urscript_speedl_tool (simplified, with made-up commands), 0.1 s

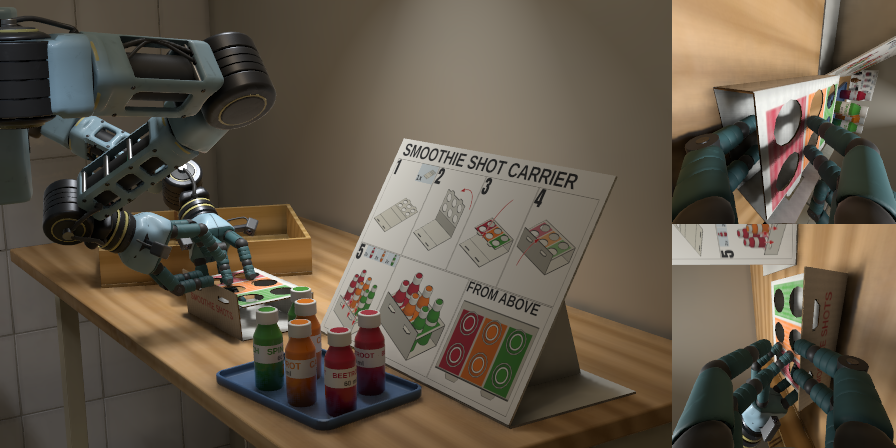R -199 379 1512, 75 47 47, -40 88 -25, 22, tips 19 -20 131, 19 18 130, -19 18 130, -19 -20 131. L -167 433 1588, 41 61 -67, 30 -79 -53, 47, tips 18 31 131, 19 -32 131, -19 -31 131, -19 30 131. Base. Camera 471, -1 21 98, 100 3 0

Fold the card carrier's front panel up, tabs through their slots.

right: speedl(in_tool([0.002, -0.015, 0.021, 0.00, 0.00, 0.00]), a=5)
right: rq_move(146)
right: set_thumb([0.000, 0.000, 0.000])
right: set_index([0.000, 0.000, 0.000])
right: set_middle([0.000, 0.000, 0.000])
right: set_ring([0.000, 0.000, 0.000])
left: speedl(in_tool([-0.001, 0.000, -0.004, -0.11, 0.02, 0.02]), a=5)
left: rq_move(104)
left: set_thumb([0.000, 0.000, 0.000])
left: set_index([0.000, 0.000, 0.000])
left: set_middle([0.000, 0.000, 0.000])
left: set_ring([0.000, 0.000, 0.000])
set_base([0.000, 0.000, 0.00])
